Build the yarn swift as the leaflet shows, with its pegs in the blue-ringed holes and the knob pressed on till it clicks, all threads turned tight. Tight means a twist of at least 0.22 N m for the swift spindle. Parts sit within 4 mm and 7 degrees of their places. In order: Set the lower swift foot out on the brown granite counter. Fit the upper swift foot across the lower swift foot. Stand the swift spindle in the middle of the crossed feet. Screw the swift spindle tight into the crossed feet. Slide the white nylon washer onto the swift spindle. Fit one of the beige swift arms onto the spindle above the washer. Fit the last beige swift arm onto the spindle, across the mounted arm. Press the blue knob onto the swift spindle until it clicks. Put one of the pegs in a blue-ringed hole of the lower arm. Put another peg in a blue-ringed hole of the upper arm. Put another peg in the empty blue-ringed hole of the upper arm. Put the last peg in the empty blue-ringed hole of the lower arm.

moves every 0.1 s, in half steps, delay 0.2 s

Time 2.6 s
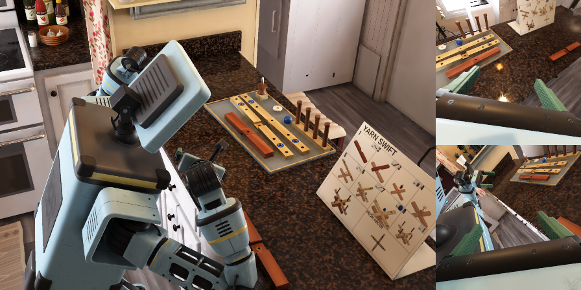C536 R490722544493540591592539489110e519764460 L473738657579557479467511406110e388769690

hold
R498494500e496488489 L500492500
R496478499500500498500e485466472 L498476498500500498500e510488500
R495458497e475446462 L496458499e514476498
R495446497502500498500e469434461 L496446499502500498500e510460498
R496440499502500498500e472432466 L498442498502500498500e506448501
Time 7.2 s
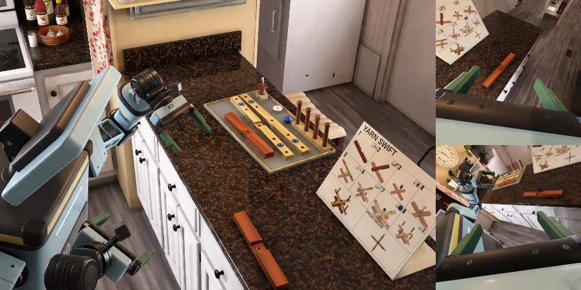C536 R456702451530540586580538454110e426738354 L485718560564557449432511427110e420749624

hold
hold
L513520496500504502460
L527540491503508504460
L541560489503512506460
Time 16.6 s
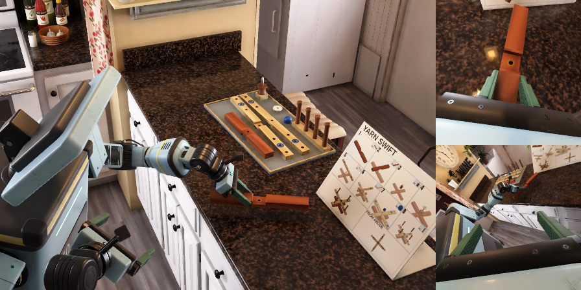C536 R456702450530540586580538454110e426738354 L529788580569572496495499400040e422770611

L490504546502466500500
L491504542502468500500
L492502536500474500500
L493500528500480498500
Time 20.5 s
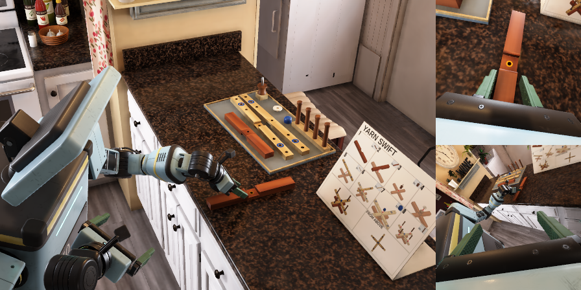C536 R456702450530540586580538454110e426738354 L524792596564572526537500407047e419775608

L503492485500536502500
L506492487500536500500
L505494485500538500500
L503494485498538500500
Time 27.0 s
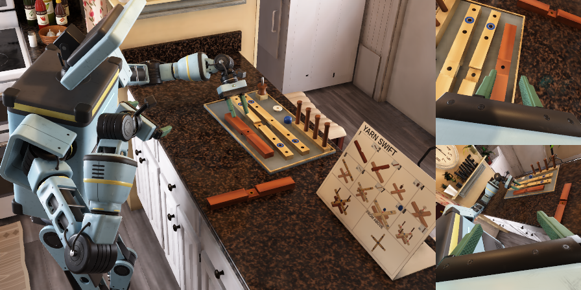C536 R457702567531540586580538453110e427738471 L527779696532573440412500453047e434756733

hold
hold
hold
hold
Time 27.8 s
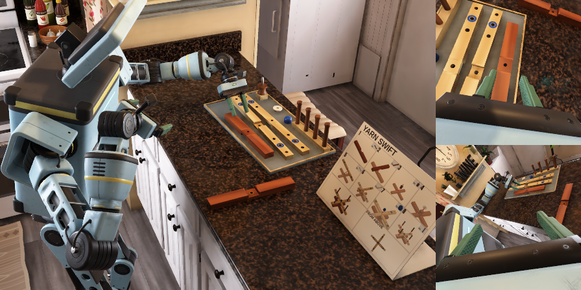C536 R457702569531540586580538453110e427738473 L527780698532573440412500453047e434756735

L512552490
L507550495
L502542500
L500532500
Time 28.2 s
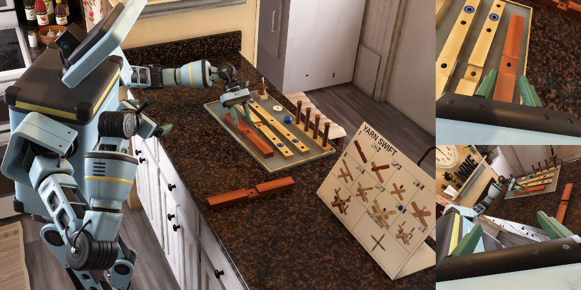C536 R457702569531540586579538453110e427738473 L530790695532573440412500452047e436760732

L500522500
L498512500
hold
L500500500
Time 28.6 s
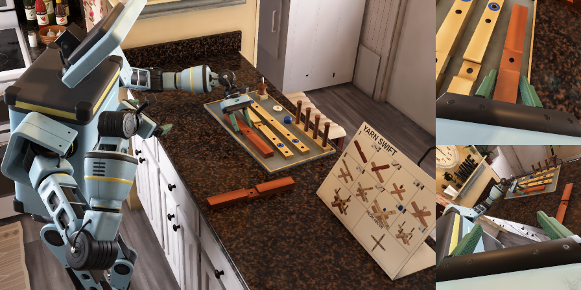C536 R457702569531540586580538453110e427738473 L530796696532573440412500452047e436763731

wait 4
L500500498
hold
hold
hold
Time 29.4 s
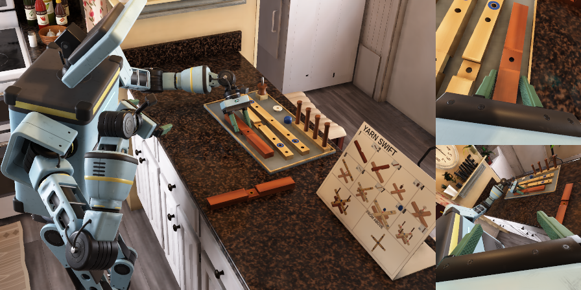C536 R457702569531540586580538453110e427738473 L530797695533573440412500452047e435763730

L500500500500500500460
L500500500500500500460
L500500500500500500460
L498500500500500500490
L500490500500500500490
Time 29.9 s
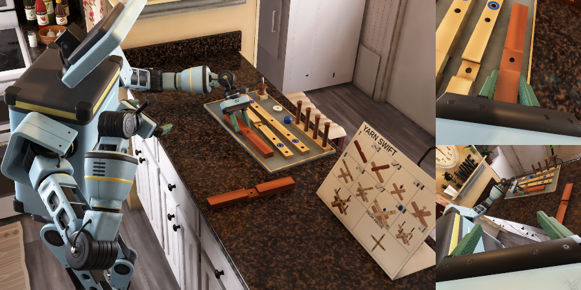C536 R457702569531540586580538453110e427738473 L530797695533573440412500452040e435763730

L500474500500500500490
L502452498
L501434492
L500440467
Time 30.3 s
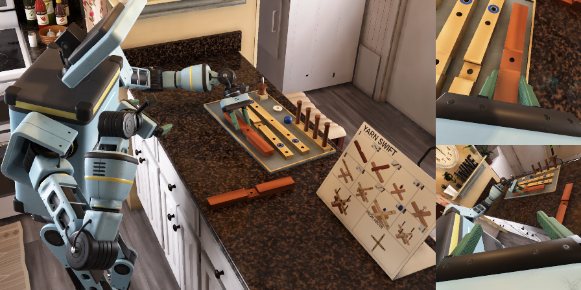C536 R457702569531540586579538453110e427738473 L530793695532573440412500452040e435762731

L501466429498502498500
L502490398498504498500e521524472
L500498388498506498500e528530464
L500500388e530528462
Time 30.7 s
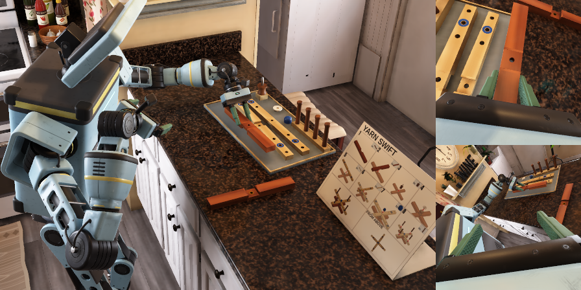C536 R457702569531540586580538453110e427738473 L530784685532573440412500453040e437760732

L500504388500504500500e533526458
L501500390500504498500
L500504388498504500500
L500504388498504500500
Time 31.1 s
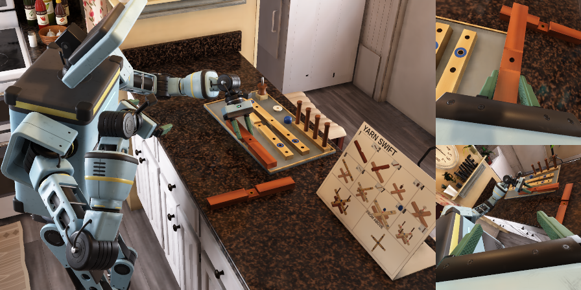C536 R457702569531540586580538453110e427738473 L530784661530573439410500456040e444766723

L500502388500506498500
L499502391
L499504391498504500500
L500502396498504500500e532516429
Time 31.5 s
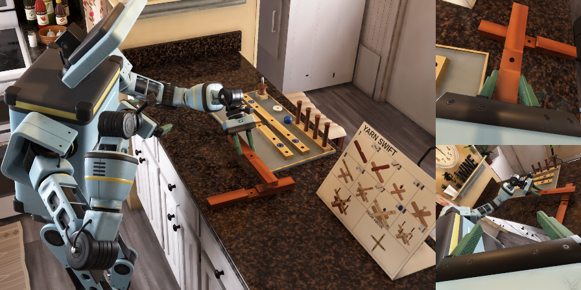C536 R457702569531540586579538453110e427738473 L531785636528573438409500459040e452770711

L500502409500504500500
L498502423
L499502439498502498500
L500500464498502498500
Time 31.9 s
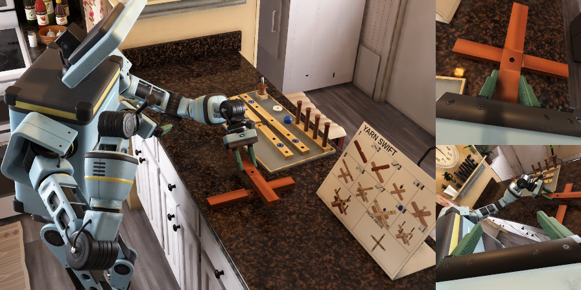C536 R457702569531540586579538453110e427738473 L531786615526573437408500461040e459773697

L499500484
hold
hold
hold
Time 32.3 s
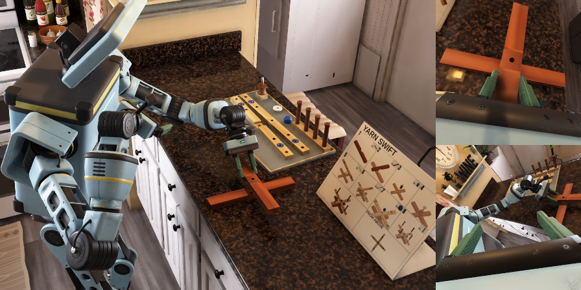C536 R457702569531540586580538453110e427738473 L531787608526573437407500462040e462773691

L496510501500500500500
L494522499500498502500
L494524499
L498518498
L500510500
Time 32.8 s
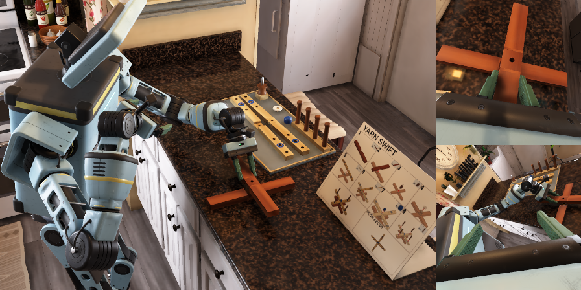C536 R457702569531540586579538453110e427738473 L530790608526573437408499461040e461774691

hold
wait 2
L500504500500500498500
L500508500
L500510500
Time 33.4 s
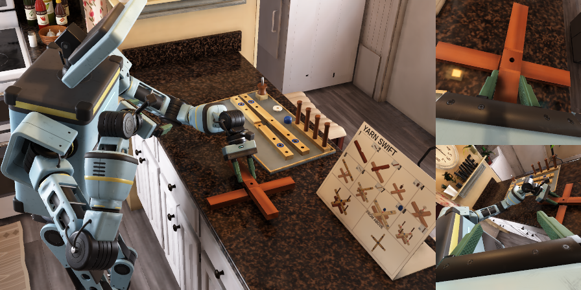C536 R457702569531540586580538453110e427738473 L530792608526573437408499461040e460775691

L500510500
L500510500
L500510500
L500510500
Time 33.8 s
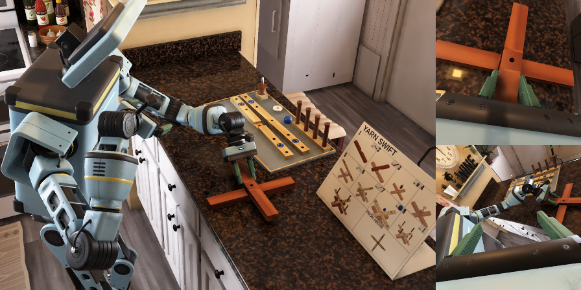C536 R457702569531540586579538453110e427738473 L530794608527573437408500461040e459776691

L498510500
L498508500
L500508500
L500512500
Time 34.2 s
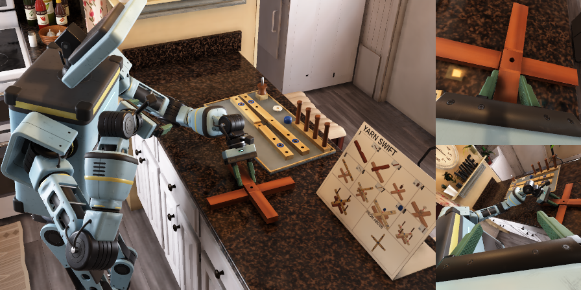C536 R457702569531540586579538453110e427738473 L530796608526573437408500461040e458776691

L498516500
L498516498
L500508500
hold
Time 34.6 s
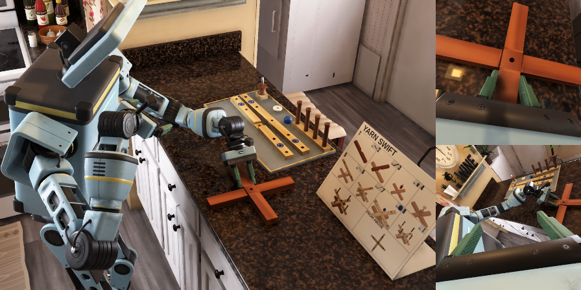C536 R457702569531540586579539453110e427739473 L530799608527573437408500461040e458777691

hold
hold
L500500500
hold
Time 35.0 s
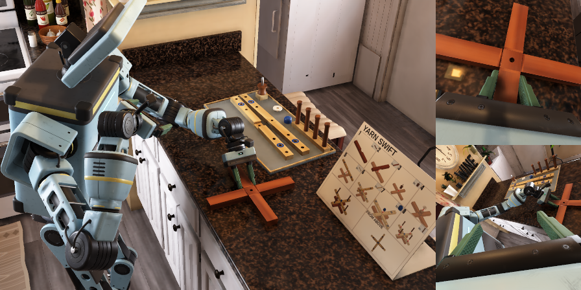C536 R457702569531540586579538453110e427738473 L530799608526573437408500461040e458777691

hold
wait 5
L500500500500500500516
hold
hold
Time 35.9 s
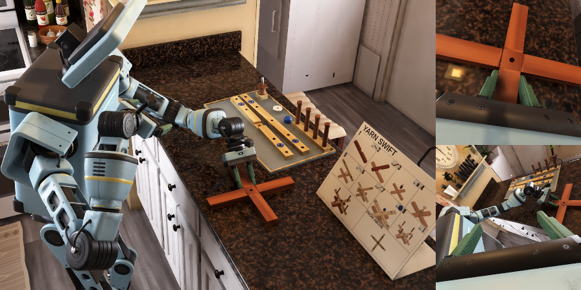C536 R457702569531540586580538453110e427738473 L530799608527573437408500461040e458777691

hold
L500496500
L499484504
L498468511502500500504
L498452523502498500500
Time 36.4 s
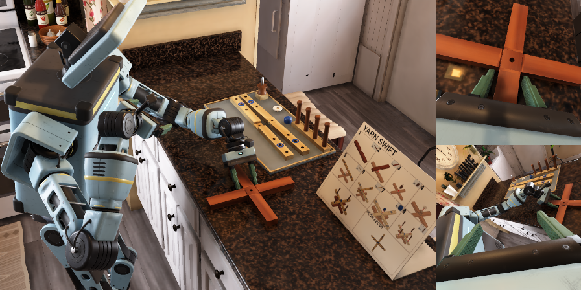C536 R457702569531540586580538453110e427738473 L530799608527573437408500461056e458777691

L499444539500492498500
L506456570500480498500
L515474597500472498500
L518484611498468498500
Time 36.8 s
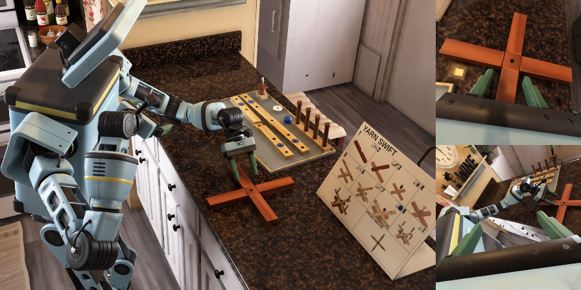C536 R457702569531540586580538453110e427738473 L529789613529573438409501459060e459774696

L518488613498468498500
L520488612500466498500e461492556
L520486612500466498500e462492549
L518488613500466498500
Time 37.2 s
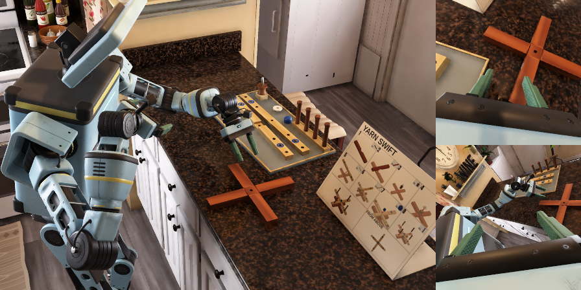C536 R457702569531540586580538453110e427738473 L532785632541572444419501442060e451772710

L518488615500466498500
L518488615500466498500
L516488613500466498500
L516488613500466498500
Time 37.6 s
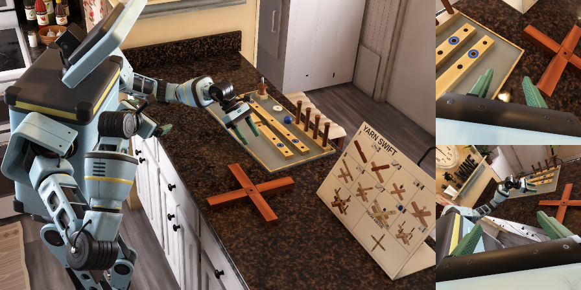C536 R457702569531540586580538453110e427738473 L537782660557571458439502421060e443769721

L516486615500466498500
L517486617500466498500
L514488615500466498500
L514490613502468498500
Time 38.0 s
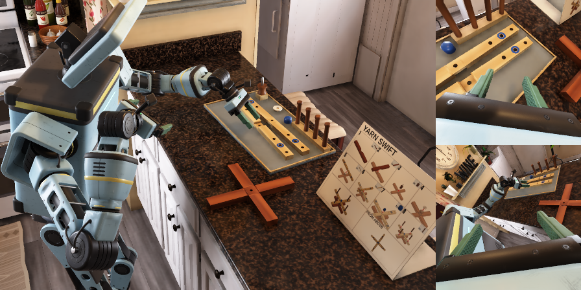C536 R457702569531540586580538453110e427738473 L540779685566570473460502408060e436765729

L514488613502468498500e486488515
L514486615500466498500
L514488615500464498500
L514486615500466498500
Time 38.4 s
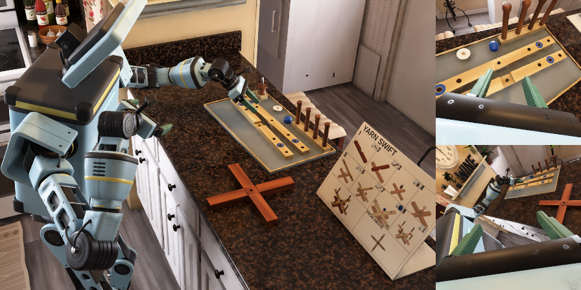C536 R457702569531540586580538453110e427738473 L543776706572569488481502402060e432761734

L513486618500466498500
L512488614500466498500
L512488612502466498500
L510488602502470498500
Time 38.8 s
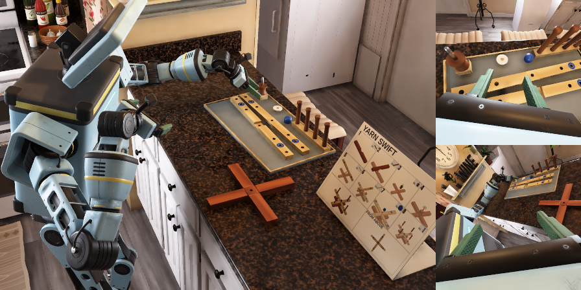C536 R457702569531540586580538453110e427738473 L547773734573567507509501400060e432758736

L508490588502474498500
L506492568500480498500
L507494550500484498500
L505496526
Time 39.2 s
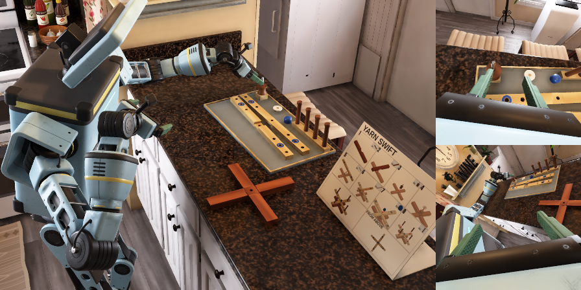C536 R457702569531540586579538453110e427738473 L549771757571566524531501405060e435755736

hold
hold
hold
L513516506
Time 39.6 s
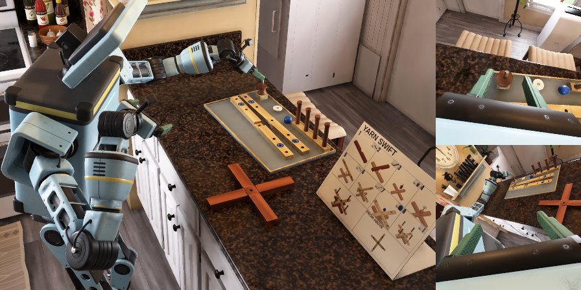C536 R457702569531540586579538453110e427738473 L550770763570566528538500407060e437754735

L524532512
L528546511500500502500
L524550510
L513548506
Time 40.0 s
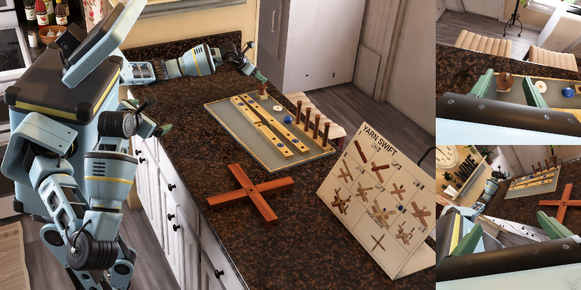C536 R457702569531540586579538453110e427738473 L553774765570566528538500407060e440754733

L505542503
L500534502
L500524500
L500512500
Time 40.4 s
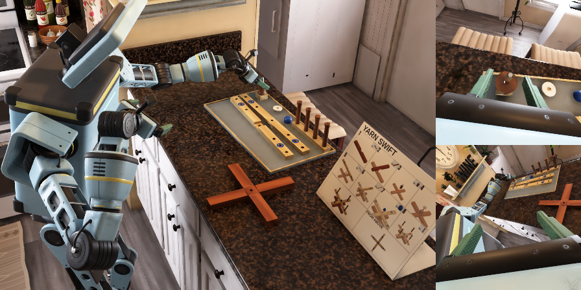C536 R457702569531540586579538453110e427738473 L556783766569566529538500407060e444757730

hold
hold
L498500500
L498500502500500500460
L499498504500500500460
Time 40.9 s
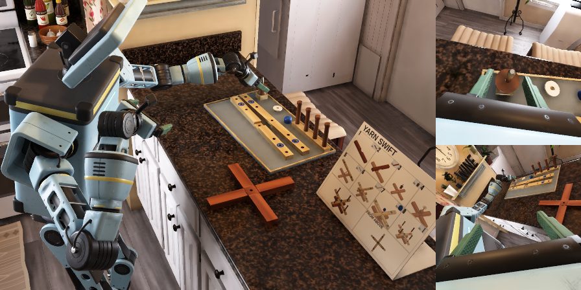C536 R457702569531540586580538453110e427738473 L556786766569566529538500407060e444758729

L500498502500500500460
L500500500500500500460
L500498500500500500490
L500482500500500500490
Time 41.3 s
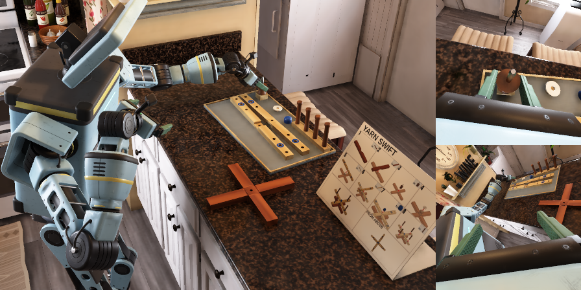C536 R457702569531540586579538453110e427738473 L555786767569566529538500407043e443758729

L500464498500500500490e502494502
L498446490
L498440476500504500500
L492458445500512500500
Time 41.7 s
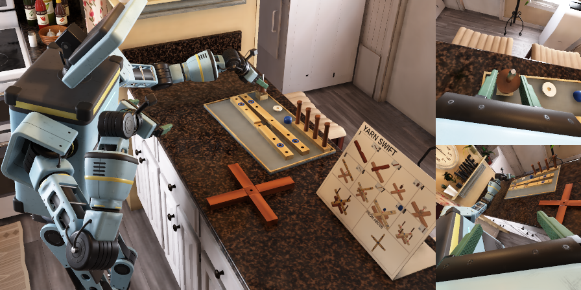C536 R457702569531540586580538453110e427738473 L555781766569566529538500407043e444757730

L486484409500518500500
L481500392500520500500
L482502389498520500500
L482504387498522500500
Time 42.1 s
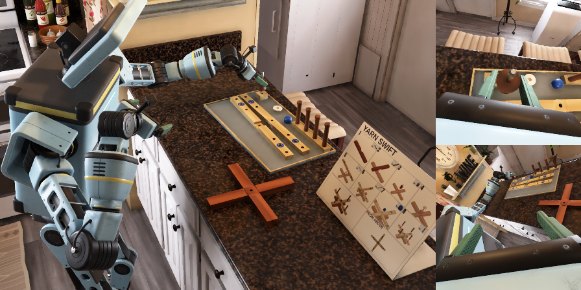C536 R457702569531540586579538453110e427739473 L553774752572566523529501404042e440757732

L482504385498522500500e485522495
L482504387500522500500
L484504387500522500500
L482504387498522500500
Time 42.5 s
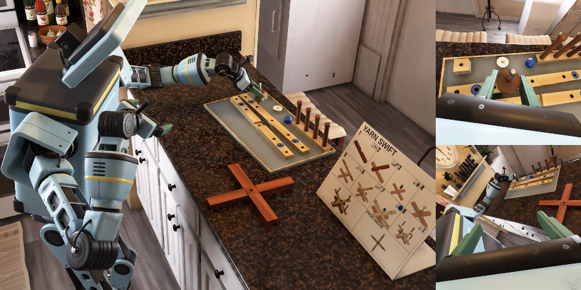C536 R457702569531540586580538453110e427738473 L549775728574566511514501401042e435761732

L482502387498520500500
L482502387500520500500
L482502387500522500500
L482502387498522500500
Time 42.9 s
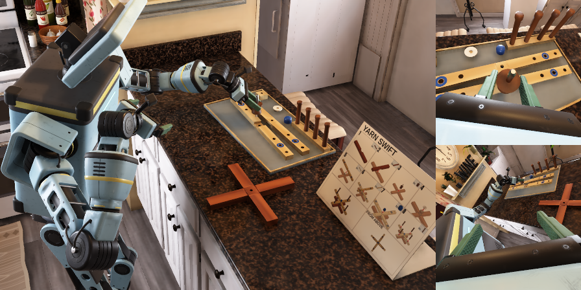C536 R457702569531540586580538453110e427738473 L545775703575566499499501400042e435765730

L482502387498522500500
L482502387500522500500
L480502390500522500500
L480502388500522500500
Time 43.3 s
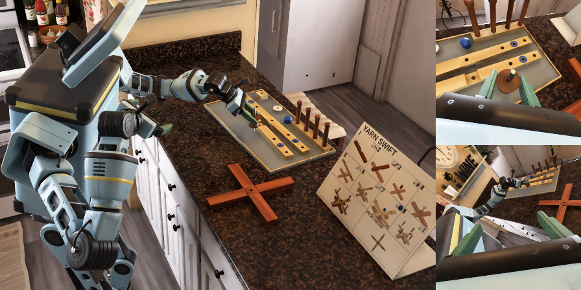C536 R457702569531540586579538453110e427738473 L541776679574566487482501402042e439769724

L480502388500520500500
L480502388500520500500
L480504388498522500500
L480502390498522500500
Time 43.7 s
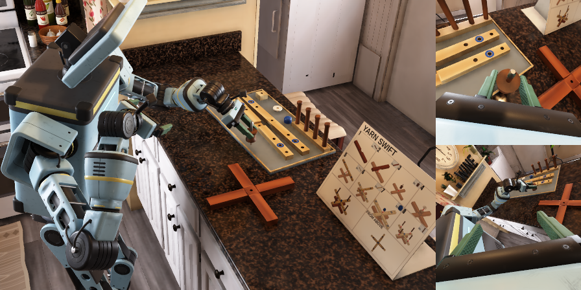C536 R457702569531540586579538453110e427738473 L537777658571567478469501405042e445773716

L480502388500522500500
L478502388500520500500
L478502390498520500500
L480502400498520500500
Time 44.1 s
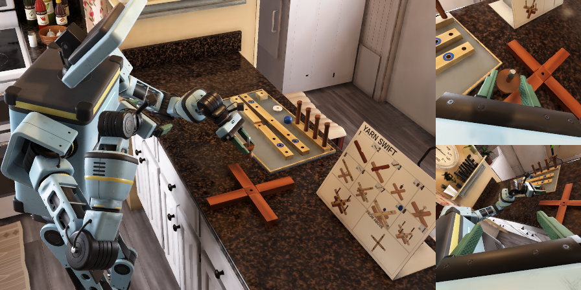C536 R457702569531540586579538453110e427738473 L532778631566567465453501412042e451777704

L485502413500518498500
L488500431500512498500
L489500449500510500500
L493500473
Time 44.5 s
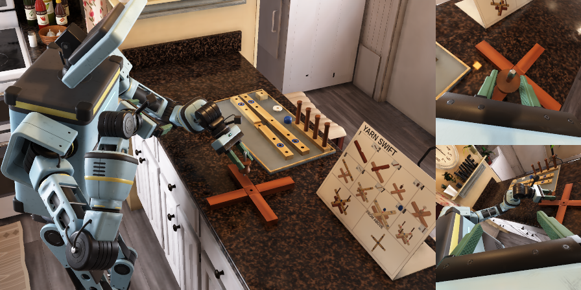C536 R457702569531540586579538453110e427738473 L528778610561566456441501419042e456778692

hold
hold
hold
hold
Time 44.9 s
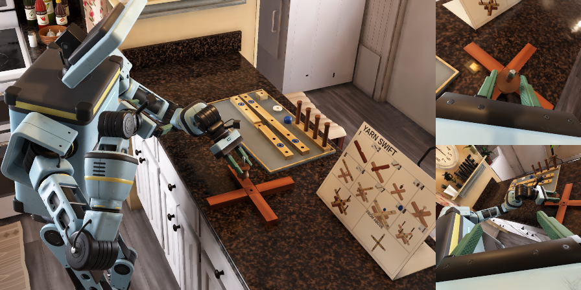C536 R457702569531540586580538453110e427738473 L527778605559566454439501421042e458779687

L516504487
L530508474502502500500
L533510470
L528512475502502500500
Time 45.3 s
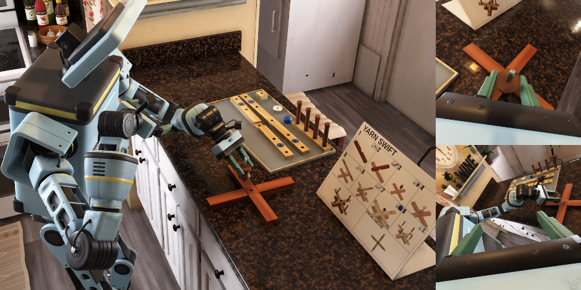C536 R457702569531540586580538453110e427738473 L529779604559567455439501421042e458778686

L516516485
L507518493
hold
hold
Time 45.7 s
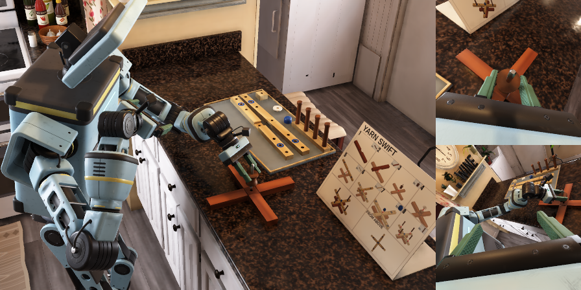C536 R457702569531540586579538453110e427738473 L534782599559567455438502422042e461777681

hold
L500500502
hold
L500500502
hold
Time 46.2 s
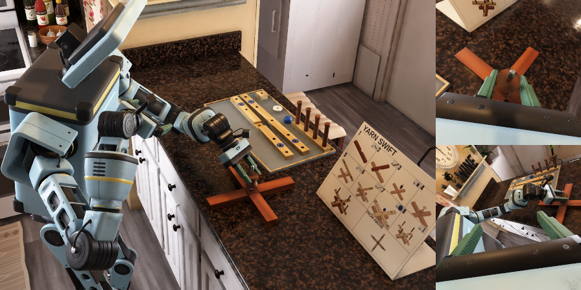C536 R457702569531540586580538453110e427738473 L535783599559567455438502422042e461778681

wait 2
L500504500502500500500
L500508498
L500510498
L500510498
L500510500e493508495
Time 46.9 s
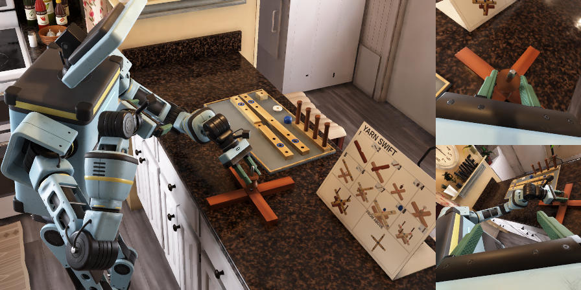C536 R457702569531540586580538453110e427738473 L535784599559567455438503422042e461778681

L500510500
L500510500
L500510500
L500510500
